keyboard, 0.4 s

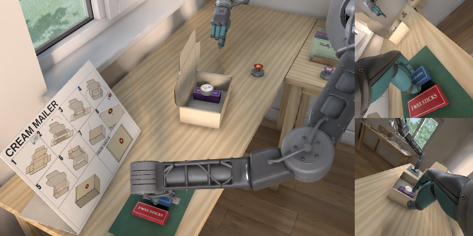R 150 719 1247, -8 94 -33, -28 -34 -90, 16, tips 16 25 125, 16 68 125, 6 44 74, -10 41 66. L -69 848 647, -17 98 6, -37 -1 -93, 23, tips 15 -20 124, 15 -72 126, 7 -43 68, -10 -41 60. Base. Camera 873, -2 66 75, 100 2 0

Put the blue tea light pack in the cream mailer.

L> r16 x15 middle 0 0 -3 ring 0 -1 -3
